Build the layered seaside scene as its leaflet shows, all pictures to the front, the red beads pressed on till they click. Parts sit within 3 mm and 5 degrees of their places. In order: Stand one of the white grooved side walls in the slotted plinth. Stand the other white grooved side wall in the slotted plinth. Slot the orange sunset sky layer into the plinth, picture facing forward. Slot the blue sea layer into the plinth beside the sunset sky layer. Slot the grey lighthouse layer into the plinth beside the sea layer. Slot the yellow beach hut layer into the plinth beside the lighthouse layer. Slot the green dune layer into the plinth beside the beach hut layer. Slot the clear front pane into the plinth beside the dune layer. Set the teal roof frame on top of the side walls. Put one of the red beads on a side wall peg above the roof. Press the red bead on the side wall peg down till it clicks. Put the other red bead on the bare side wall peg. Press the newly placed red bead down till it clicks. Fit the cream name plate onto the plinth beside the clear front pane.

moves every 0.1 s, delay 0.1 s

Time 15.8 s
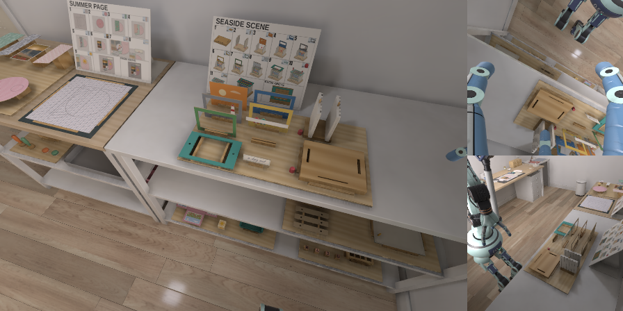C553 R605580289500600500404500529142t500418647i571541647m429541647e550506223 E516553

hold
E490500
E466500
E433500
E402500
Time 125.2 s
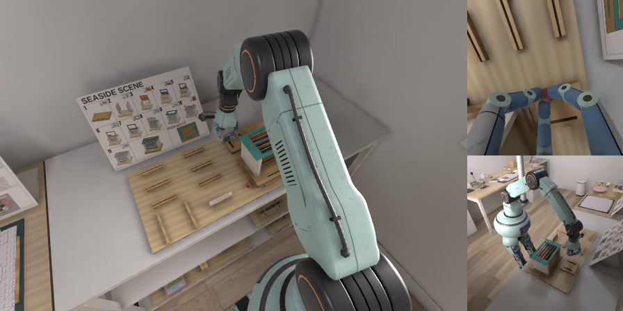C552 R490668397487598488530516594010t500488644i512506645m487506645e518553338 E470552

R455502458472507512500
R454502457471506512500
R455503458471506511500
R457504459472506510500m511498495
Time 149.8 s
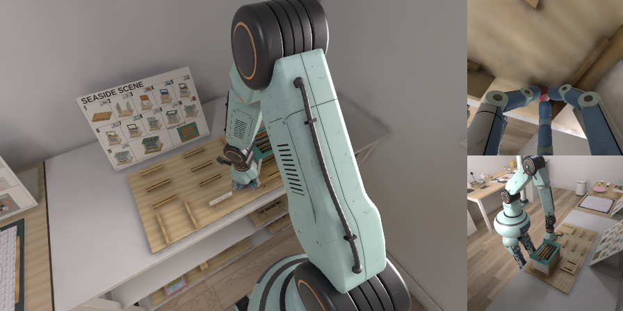C552 R513682355512599509584485553012t500485645i511507645m488507644e515537324 E470552

R495502501498502503500i498498499
R495501501498502503500t500501500m502499500
R495502501498502503500i499499500
R495502501498502503500m501499500
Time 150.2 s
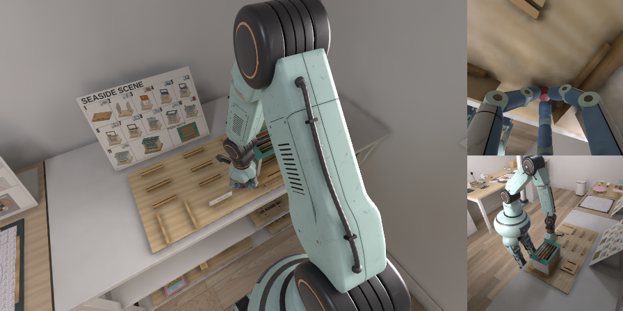C552 R511681355508600506586490551012t500484645i511507644m488507645e516537325 E470552

R495502501498502503500t500501500i500499500
R495502502498502503500t500499500i501500500m499500500
R495502502498502503500i501500500
R495502501498502503500t500499500i501501500m499501500
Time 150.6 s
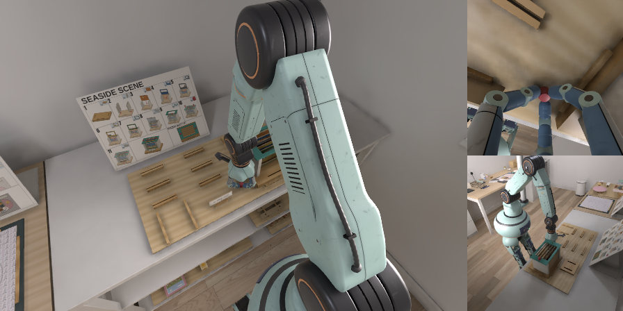C552 R509682356504600503588495548015t500483646i513507645m487507645e516537326 E470552

R496501500498502502500t500501500i499500500m501500500
R496500501498501502500t500504499i495498498m505498498
R497500501t500506498i493496497m507496497
Rt500505498i494497497m506497497
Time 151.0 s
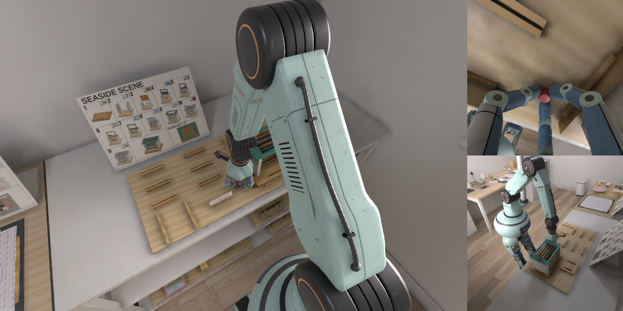C552 R507682356501600500589500547014t500484646i513507645m487507645e516538326 E470552

Rt500503499i496498499m504498499
Rt500501499i498499499m502499499
Rt500501500i499499500m501499500
Rt500501500i499500500m501500500
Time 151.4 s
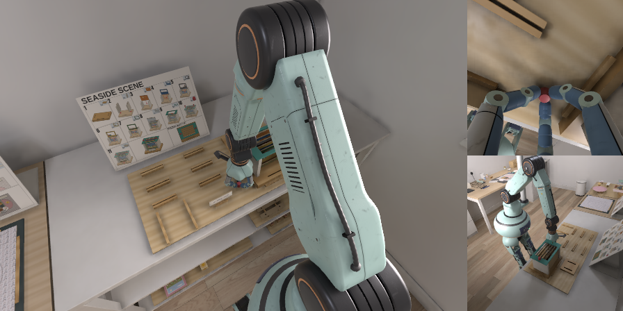C552 R507682356500600500589500546016t500483646i514508646m486508646e517538326 E470552

Rt500499500i501500500m499500500
Rt500498500i502501500m498501500
hold
hold
Rt500499500i502501500m499501500
Rt500498500i502502500m498501500
Ri502502501m498501501
Ri502501501m498501501
Rt500499501
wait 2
R500501500t500505500i496498500m504498500
hold
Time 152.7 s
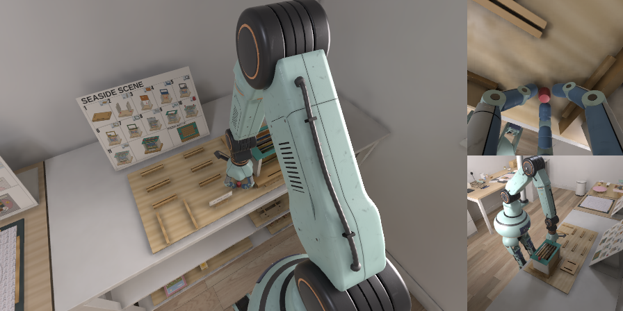C552 R507682356500600500589500546024t500479647i517510647m483510647e517538326 E470552

R500501500t500506500i496498500m504498500
Rt500505500i496498500m504497500
Rt500503500i496498500m504497500
R500499500t500502499i496498498m504498498
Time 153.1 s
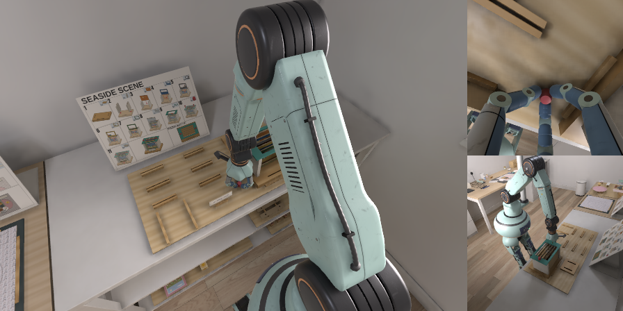C552 R507683356500600500589500546015t500486647i514508647m486508647e516538327 E470552

R500491500t500505497i492495495m508496495
R500480500t500508495i488493492m512494493
R500465500m510495494
R500452500m509497495
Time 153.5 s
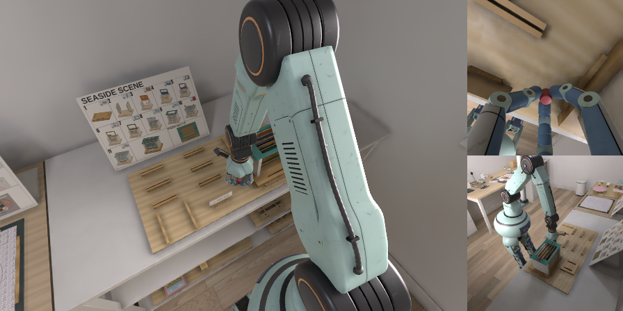C552 R507676356500600500589500547012t500487646i513507646m488505646e518535324 E470552

R500443500i489494494
R501441500499499500500
R503442504499495500500i489493494m510498496
R504447508500491500500
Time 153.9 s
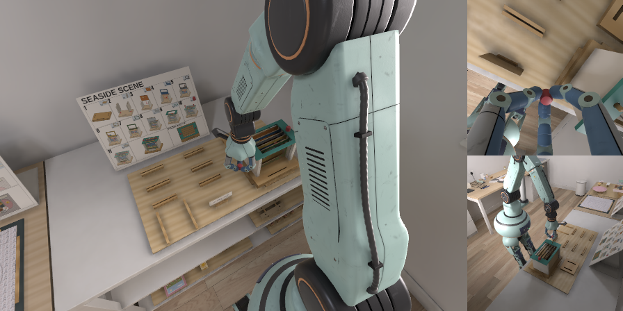C552 R507655356500600500588500547012t500487646i513508646m488506645e524521309 E470552

R506461512500486500500
R508474515499482499500
R509487517499480499500
R509495517500479500500
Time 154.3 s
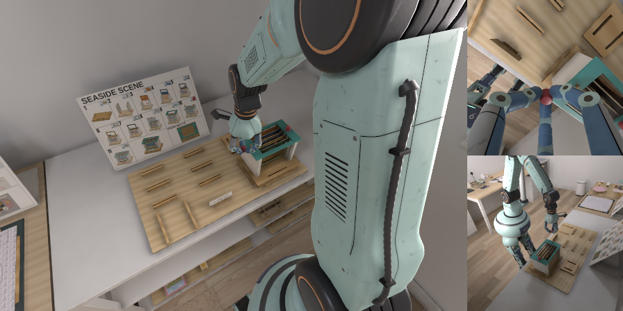C552 R510636362500600500575500567012t500487646i513507646m489507646e529515300 E470552

R510499518500479500500
R510501517500479500500
R509502517500480500500
R509501516501481500500
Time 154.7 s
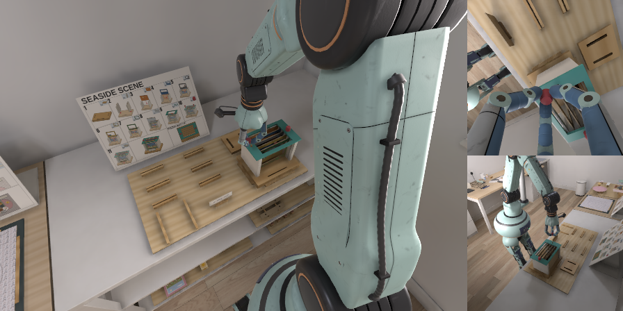C552 R514636368500600499553501585012t500487646i514507646m489507646e530517304 E470552

R507505513501484499500
R505510509500489499500
R503514505500493500500
R501515503
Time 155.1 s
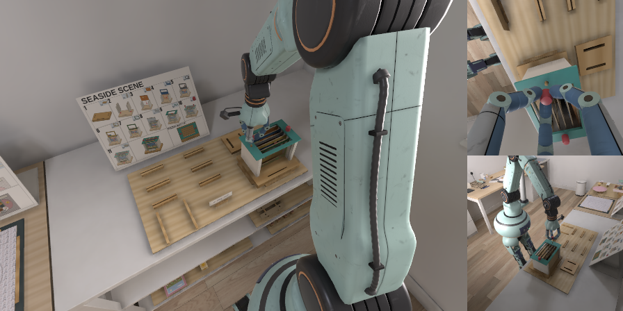C552 R517639374500600499530500595012t500487646i514507646m489507646e530520309 E470552

R500510501
hold
hold
R500503499501500501500t500506497i488494493
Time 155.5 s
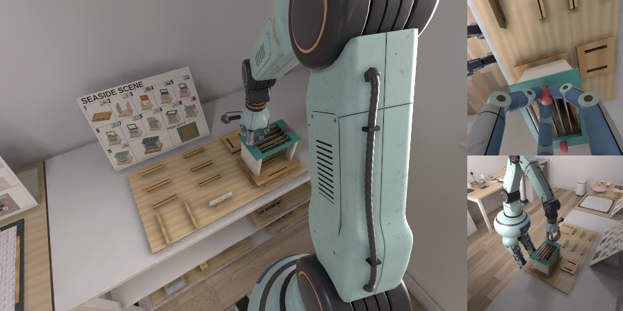C552 R517642375500600500529500596012t500487645i514507646m489507646e530521311 E470552

R501507499502500503500
R501509499
R500509499501500502500
R500509499
